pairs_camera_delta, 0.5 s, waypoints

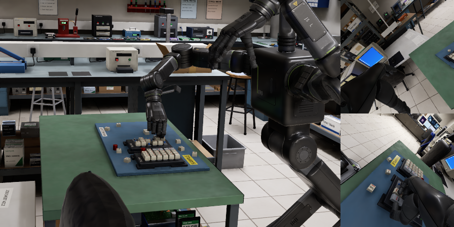R -43 94 1830, -6 95 30, 27 31 -91, 11, tips 18 27 107, 19 63 102, 6 43 74, -10 40 66, -22 40 59. L 163 -129 1230, -4 97 25, 96 -3 27, 96, tips 15 12 123, 21 -106 124, 4 -106 125, -13 -107 122, -28 -104 102. Base. Camera 589, 4 -97 -25

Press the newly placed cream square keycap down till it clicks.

R: position x=+22 y=-9 z=-19 rotation rx=+1.7 ry=-11.5 rz=-3.2 grip=-6 thumb thumb_x=+0 thumb_y=+5 thumb_z=-1 index index_x=-1 index_y=+1 index_z=+5 middle middle_x=+0 middle_y=+0 middle_z=-1 ring ring_x=+0 ring_y=+0 ring_z=-1 little little_x=+1 little_y=+0 little_z=-1 | L: position x=-4 y=+0 z=+0 rotation rx=+0.0 ry=+0.0 rz=-0.1 | base forward=+0 left=+0 turn_left=+0.0
